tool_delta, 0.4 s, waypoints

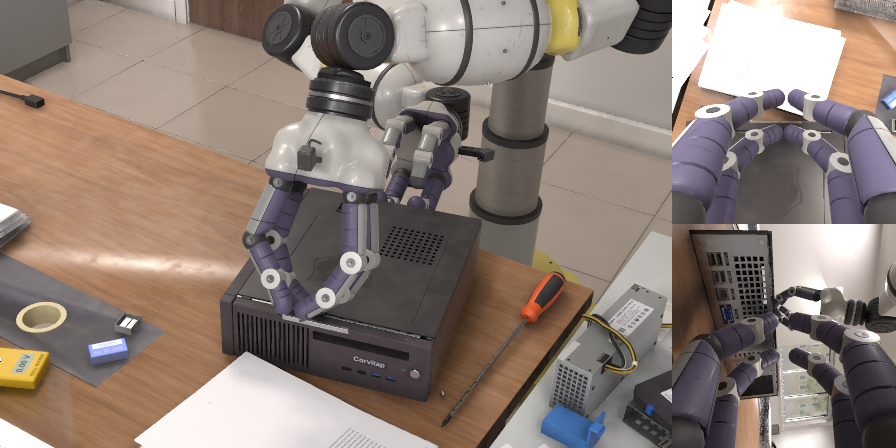R 116 825 1364, -31 -11 -94, 3 -99 10, 14, tips 30 -20 234, 29 20 234, -29 20 234, -29 -19 235. L -23 802 1043, -16 87 -47, -95 0 32, 3, tips 30 17 232, 29 -11 233, -29 -13 232, -29 12 232. Camera 930, 1 55 84, 100 -2 0

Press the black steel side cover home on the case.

R500500500500500500501t500500500i500500500m500500500r500500500 L500500500500500500497t500481492i500526486m500526487r500474487
